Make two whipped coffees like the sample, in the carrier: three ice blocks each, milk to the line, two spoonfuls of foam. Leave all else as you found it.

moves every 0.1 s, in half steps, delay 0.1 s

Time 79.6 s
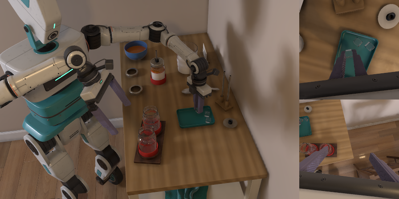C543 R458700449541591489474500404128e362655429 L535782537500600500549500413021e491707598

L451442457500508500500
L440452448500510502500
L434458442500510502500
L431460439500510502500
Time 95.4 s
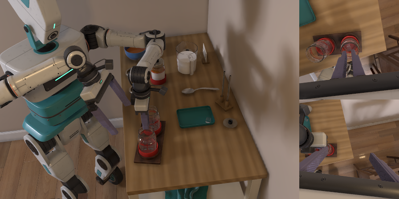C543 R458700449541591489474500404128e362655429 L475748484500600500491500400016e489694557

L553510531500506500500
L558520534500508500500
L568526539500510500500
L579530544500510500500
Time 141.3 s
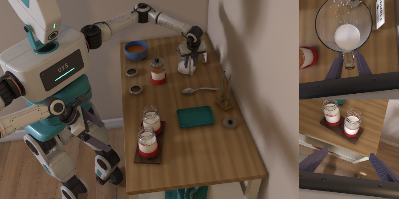C543 R434748471552584515529500404128e342678414 L532773614494594535598499518044e474699632

hold
hold
L501482494
L503460486
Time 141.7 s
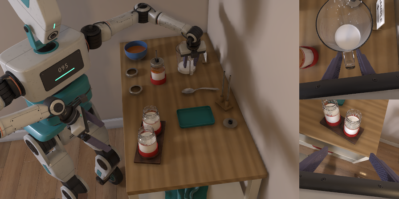C543 R434748471552584515529500404128e342678414 L531772614494593535598500518044e474699632

L505434473
L507416467
L507422467498496500500
L507442471498490500500
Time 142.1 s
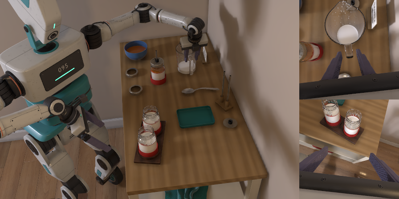C543 R434748471552584515529500404128e342678414 L533757608494594534598499518044e476698630

L509474473494480499500
L513502474492470499500
L516516476492464497500
L516520476491464495500
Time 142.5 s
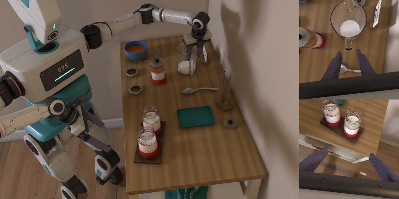C543 R434748471552584515529500404128e342678414 L535752602489595528593500536044e479697625

L514522476489466495500
L516522478489466495500
L516522478491466493500
L518524478493466493500
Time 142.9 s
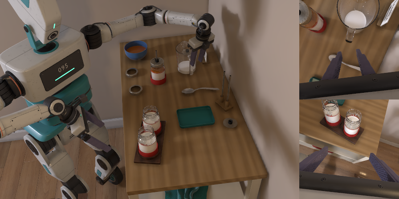C543 R434748471552584515529500404128e342678414 L539757597487597518580500560044e482699621

L518522478493464493500
L518522480493464493500
L518522478493466491500
L518522478493466491500
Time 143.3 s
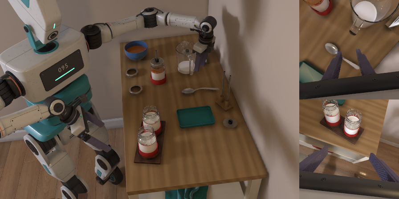C543 R434748471552584515529500404128e342678414 L542762593488599509561500579044e483700619

L518522480493466491500
L518522480495466490500
L518522480497464490500
L520522480497464488500
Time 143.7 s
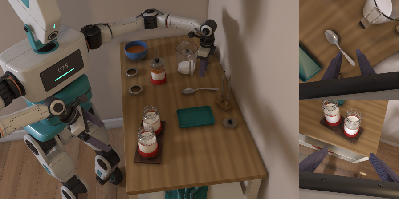C543 R434748471552584515529500404128e342678414 L546767588494600503538500593044e483701619

L520522482497466488500
L518522482497466490500e500498500
L520520482497466490500
L518518482499468488500
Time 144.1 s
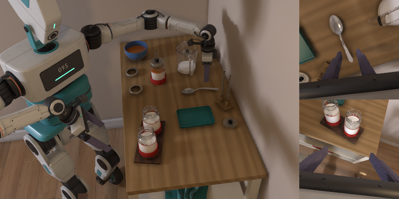C543 R434748471552584515529500404128e342678414 L551772584501600500511500599044e483702619

L513516487499474492500
L509510493499484494500
L506504495500492496500
hold
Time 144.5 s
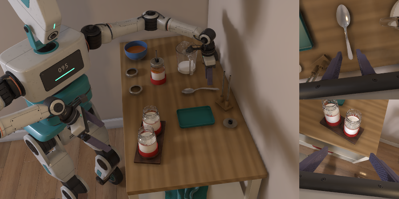C543 R434748471552584515529500404128e342678414 L553775581507600501494500600044e484703618

L500500500
hold
L500502502500500500490
L500516502
